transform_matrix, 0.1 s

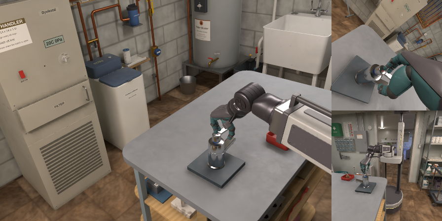R 655 -21 1058, 3 -19 -98, 100 4 3, 41, tips 15 20 122, 23 76 123, 7 75 123, -9 31 76, -18 32 68. Camera 75 590 1678, 71 -47 -53, -59 -80 -9
matrix: -0.032 0.999 0.032 0.655 0.981 0.038 -0.191 -0.021 -0.192 0.025 -0.981 1.058; gripper: 0.041; thumb: 0.015 0.020 0.122; index: 0.023 0.076 0.123; middle: 0.007 0.075 0.123; ring: -0.009 0.031 0.076; little: -0.018 0.032 0.068

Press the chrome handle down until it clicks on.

matrix: -0.032 0.999 0.030 0.655 0.981 0.038 -0.192 -0.021 -0.193 0.023 -0.981 1.050; ring: -0.008 0.032 0.078; little: -0.018 0.033 0.071
